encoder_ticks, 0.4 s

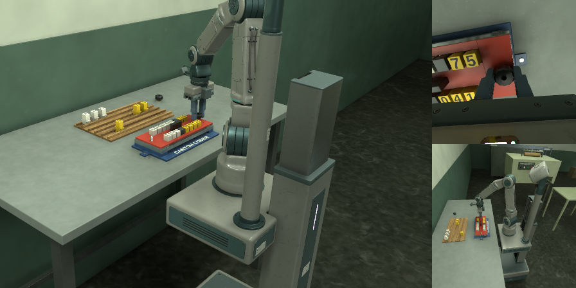R joints 58 4 30 131 -3 46 158, 355 -164 58, 0 0 -100, -7 -100 0, 29. Torso joints 431. Base. Camera -621 1141 723, 51 -75 -43, -81 -59 7
2709,2092,2391,3537,2014,2570,3848,29,431,0,0,2048

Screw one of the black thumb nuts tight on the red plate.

2709,2092,2391,3537,2014,2570,3844,40,431,0,0,2048
